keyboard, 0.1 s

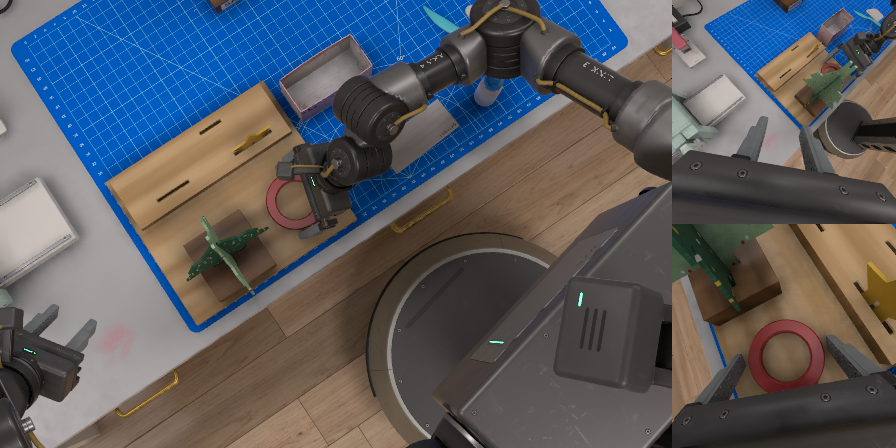R -78 1387 215, -50 85 -18, -33 0 95, 110. L -359 1119 10, 20 84 51, 93 0 -36, 44. Base. Camera 1415, -1 99 12, 100 1 0

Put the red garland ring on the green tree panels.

R> x26
